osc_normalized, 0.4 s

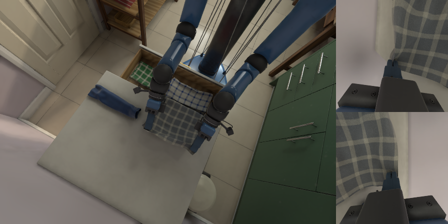R 737 -140 878, 81 15 -57, 56 10 82, 2. L 730 72 878, 82 -2 -57, -57 2 -82, 2. Base. Camera 845 -52 1521, -30 -6 -95, -45 89 8

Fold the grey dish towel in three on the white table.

[-0.285, 0.000, -0.040, 0.003, -0.063, -0.015, 1.00, -0.286, -0.007, -0.043, 0.000, -0.057, -0.001, 1.00, 0.000, 0.000, 0.000]
